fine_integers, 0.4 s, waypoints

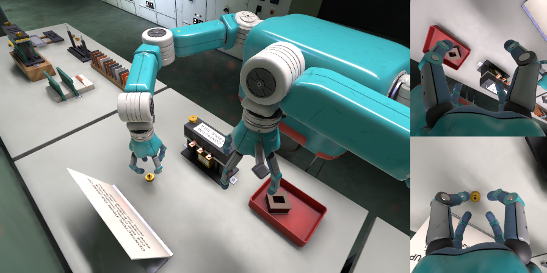R 535 -126 62, -1 -1 -100, -10 99 -1, 45, tips 0 -29 122, 29 0 123, 0 29 123, -29 0 123. L 423 130 226, 0 1 -100, 100 1 0, 110, tips 0 62 123, 62 0 124, 0 -62 123, -62 0 123. Base. Camera 670 288 588, -45 -55 -70, -79 61 3
53515,-12628,6204,1578,-31268,94,4507,0,-2919,12249,2925,0,12267,0,2928,12269,-2919,0,12293,42311,12960,22597,-22103,-22233,-36,11042,0,6183,12306,6186,0,12361,0,-6200,12313,-6176,0,12345,0,0,0

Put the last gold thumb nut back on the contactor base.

54445,-12593,5408,43,-31335,182,4513,0,-2845,12236,2880,0,12260,0,2874,12257,-3016,0,12287,42313,12954,22663,-22103,-22240,-34,10999,0,6216,12308,6239,0,12357,0,-6231,12310,-6222,0,12302,-1,0,4
